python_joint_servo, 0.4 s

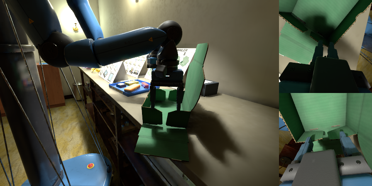R joints -6 16 88 0 -103 -75, 532 -170 83, 1 0 -100, 99 -16 1, 74. L joints -15 18 87 9 -105 -56, 521 63 102, -3 -14 -99, -96 -28 7, 16. Torso joints 738. Base. Camera 457 -604 272, -3 95 -32, 100 3 0
right.servo_j([-0.102, 0.280, 1.538, -0.005, -1.805, -1.310])
right.gripper.move(0.074)
left.servo_j([-0.264, 0.322, 1.527, 0.149, -1.841, -0.982])
left.gripper.move(0.016)
torso.move(0.738)
base.move(0.000, 0.000, 0.000)

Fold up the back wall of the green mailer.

right.servo_j([-0.101, 0.277, 1.518, 0.000, -1.796, -1.310])
right.gripper.move(0.075)
left.servo_j([-0.053, 0.390, 1.382, 0.279, -1.804, -0.747])
